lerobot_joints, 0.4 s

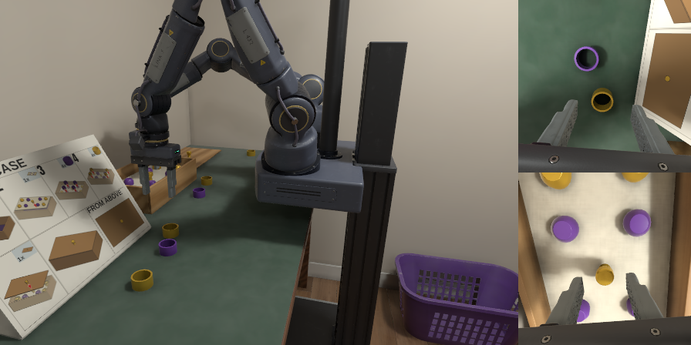R joints -14 73 10 58 -33 61 -54, 593 4 101, 0 0 -100, -100 -2 0, 48. L joints 20 24 1 120 -37 34 -77, 367 317 147, 0 0 -100, 100 1 0, 61. Torso joints 584. Base. Camera -73 1022 464, 23 -92 -32, -97 -25 2
{"right_j1.pos": -14.4, "right_j2.pos": 72.7, "right_j3.pos": 9.7, "right_j4.pos": 57.9, "right_j5.pos": -33.1, "right_j6.pos": 60.5, "right_j7.pos": -53.8, "right_grip.pos": 44, "left_j1.pos": 19.6, "left_j2.pos": 24.4, "left_j3.pos": 1.4, "left_j4.pos": 120.1, "left_j5.pos": -36.6, "left_j6.pos": 34.3, "left_j7.pos": -77.3, "left_grip.pos": 55, "t1.pos": 584.3, "forward.pos": 0.0, "left.pos": 0.0, "turn_left.pos": 0.0}

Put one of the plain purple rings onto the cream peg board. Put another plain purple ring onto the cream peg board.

{"right_j1.pos": -13.7, "right_j2.pos": 65.8, "right_j3.pos": 10.3, "right_j4.pos": 62.1, "right_j5.pos": -32.4, "right_j6.pos": 63.2, "right_j7.pos": -55.0, "right_grip.pos": 57, "left_j1.pos": 24.0, "left_j2.pos": 27.3, "left_j3.pos": -2.2, "left_j4.pos": 122.5, "left_j5.pos": -40.6, "left_j6.pos": 26.8, "left_j7.pos": -79.1, "left_grip.pos": 55, "t1.pos": 584.3, "forward.pos": 0.2, "left.pos": 0.0, "turn_left.pos": 0.0}
